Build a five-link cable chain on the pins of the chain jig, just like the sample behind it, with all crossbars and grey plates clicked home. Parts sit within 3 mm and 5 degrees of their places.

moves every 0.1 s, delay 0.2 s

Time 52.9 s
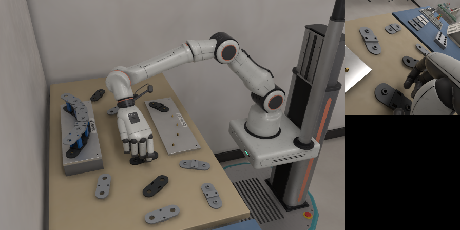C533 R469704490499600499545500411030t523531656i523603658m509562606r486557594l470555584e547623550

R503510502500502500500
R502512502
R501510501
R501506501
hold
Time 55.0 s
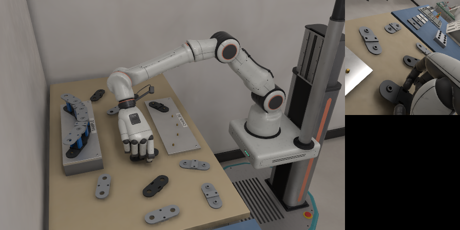C533 R470705490500600499543500410021t524538654i524598656m509562595r486558585l470558576e547622550

R500498501
R501491501m500502498r499502498l500501498
R502483503
R505474509
R508470516500502500500
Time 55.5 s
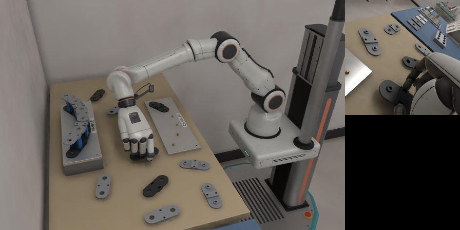C533 R470703490500600499543500410022t524538654i524598656m509563590r486560580l469559572e547622550

R510475522500512500500
R512483525500523499500
R515489528499529499500
R516493531499531500500
R518497535500532501500
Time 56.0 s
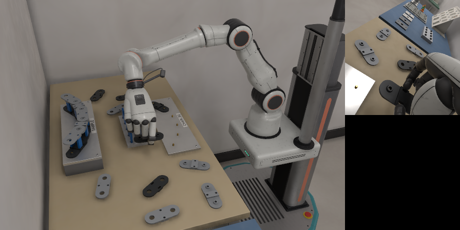C533 R475691500500600499520499402022t524538654i524598656m509564589r485560580l469560572e559612557

R520499538500532501500
R521501540500532501500
R521501541500532501500
R520501540500531501500
R519501538501530500500
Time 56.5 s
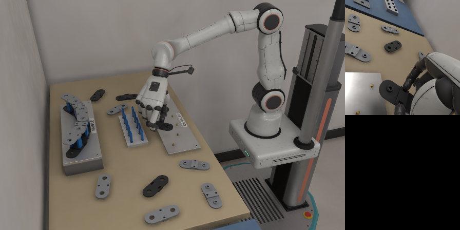C533 R485691520499600498459498409022t524538654i524598656m509564589r485560580l469560572e589600567

R519502536501531500500
R517504534501531500500
R514505527501528500500
R510506521502524500500
R510509519502519500500
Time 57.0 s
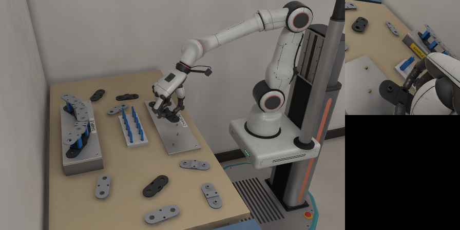C533 R495693540498600496415496448022t524538654i524598656m509564589r485560580l469560572e618599571

R510516520502511500500
R508520519502505500500
R505520512
R502514505
R501507501
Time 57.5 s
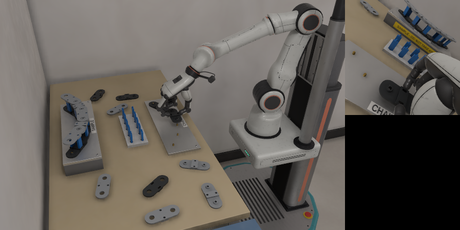C533 R500701550497600497404497471022t524538654i524598656m509564589r485560580l469560572e628601571

hold
R500500500501500500500
Rt500504499i500494498r500501499
hold
R500500501
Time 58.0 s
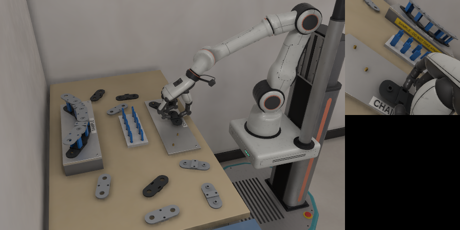C533 R500704551498600499404497471022t524538654i524598656m509564589r485560580l469560572e627601571

R500503500
R499505500
R499506500
R500505500
R501505500
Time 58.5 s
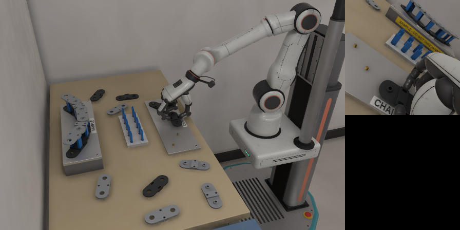C533 R500705550498600499404497471022t524537654i524598656m509564589r486561579l469560572e626601571

R500504500
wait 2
Ri501496498
Rt500502500i500498500
Rt500499500i500501500
Ri500501500
Rt500498500i500502500
Rt500497500i500502501
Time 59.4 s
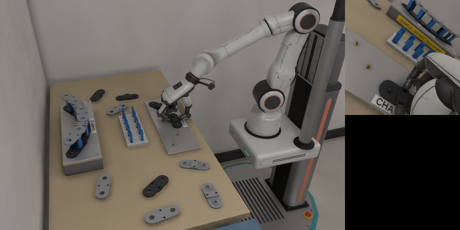C533 R500707550498600499404497471024t524536654i524599656m509564589r486561579l469560572e625600571

Rt499496501i499503503
Ri499504504
hold
Ri499505503
hold
Ri498505503
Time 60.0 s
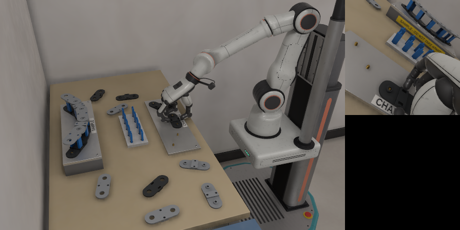C533 R500707550497600499404497471029t523532655i523600658m509564589r486561579l469560572e625601571

R500502501r501500500l499500500
R500496501t500501500i498505503
R499489501
R493485507500505500500t500500501i500501499m500500502r500499501l501499501
R485486514500512500500t500499501i501497497m500499508r499499505l502497506
R478491520500517499500m500499508r499498505l501498505
R473495524500521499500m500500509r499498510l501498508
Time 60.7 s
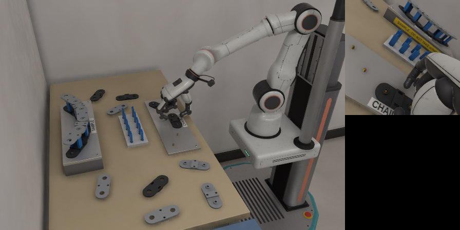C533 R499703552497600498404497474031t523532655i522605661m509564590r487561579l468559572e627601571

R471497527501524500500m500499508r500499506
R470498528501524501500m500499507r500500505l501500504
R470497528501524501500r500500503l501500502
R467497531502527500500m500500502r500500503l501500502
R463497535502530500500l500500502
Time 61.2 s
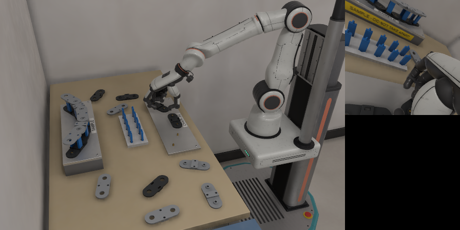C533 R485700565498600498401499513030t523531656i523602658m509562603r486558590l469556581e615599570

R461497536502531500500r500499502l500499502
R461497537502531500500
R461497537502531501500
R461498537502532501500
R464499534502532500500l501500500
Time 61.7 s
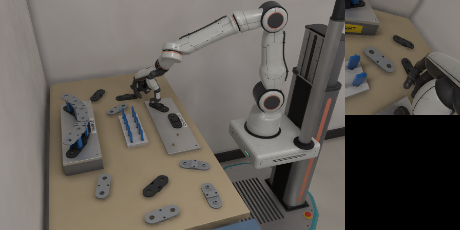C533 R465699583499600498423501564030t523531656i523602658m509562605r486557593l469555584e591599570

R468501530502531500500
R473505525501525500500
R479509520501517500500
R486511514501510500500
R492513508
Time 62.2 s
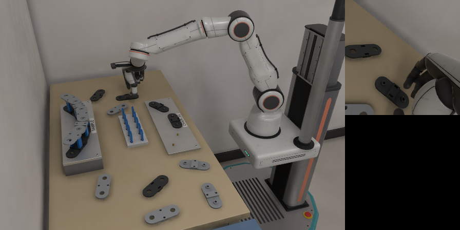C533 R446699601499600498470501595030t523531656i523602658m509562605r486557594l470555584e562609570

R497510504
hold
hold
hold
hold
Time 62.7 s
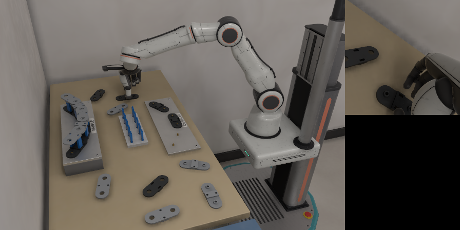C533 R442705605500600499478501598030t523531656i523602658m509562605r486557594l470555584e554614571

hold
R501499499
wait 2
R502503500
R503507500501500500500
R503509500
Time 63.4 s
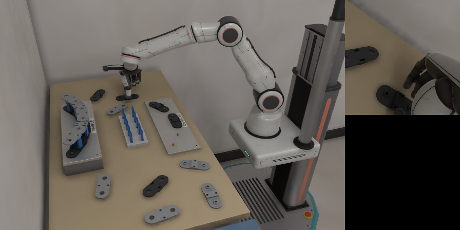C533 R442704605499600499478500598030t523531656i523602658m509562605r486557594l470555584e554614571

R502508500
R502508500
R501507500
R501504500
hold
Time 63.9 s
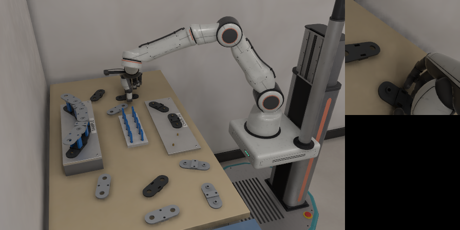C533 R443709605500600500478500598030t523531656i523602658m509562605r486557594l470555584e554614571

hold
Rt501502499i501498499
Rt501505499i501495499
hold
Ri500495500
Rt500497501i500499500
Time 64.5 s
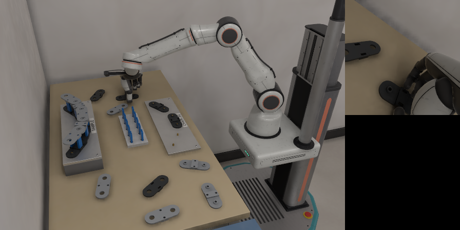C533 R442710605499600501478499598025t523534655i524599656m509562605r486557594l470555584e554614571

Rt499499500i500498499m500500499r500500499l500500499
Rt500502500i501496499m500500496r500500496l500501497
Rt500504499i501495498m500499495l501501496
R501500500m500500495r500500496l501501496
R501496500t501506498i501494499m500500495r500500496l501501496
R501492500m500500496r500500496
R501488500500500500500t501506498m500500496r500501496l500501497
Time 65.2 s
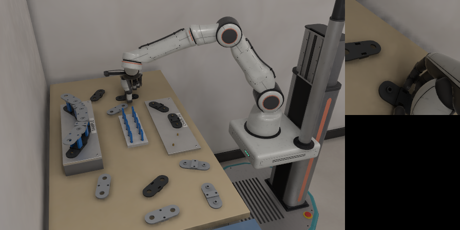C533 R442710605499600500478500598023t523535655i524596655m509561600r486557590l470556581e553614571

R501488500i501494498m500500496r500501496l500501497
Rm500500496r500501496l500501497
Rm500500496r500501496l500501497
R501499500m500501496l500501497
Rr499502498
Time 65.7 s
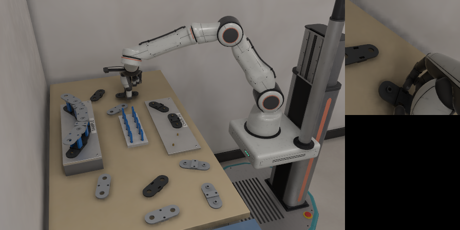C533 R443706605500600500478500598022t524535654i524596656m509562594r486558583l470558575e555613571

hold
Rm500501499r499502499
R501495500
R501487500
R502476497
